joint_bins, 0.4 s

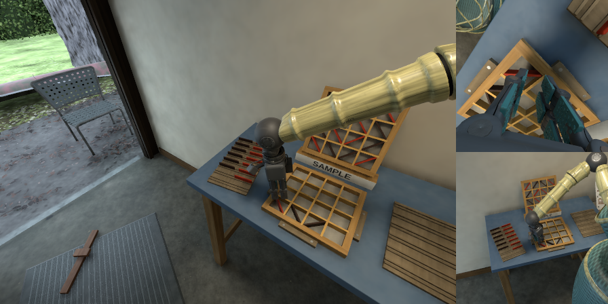R joints 128 26 48 121 107 69 -11, 622 -134 72, -1 -21 -98, 100 -2 0, 26. Torso joints 592. Base. Camera 172 -45 607, 76 13 -64, 14 -99 -4

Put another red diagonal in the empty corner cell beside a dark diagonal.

115 100 137 89 149 131 150 59 128 128 128 128
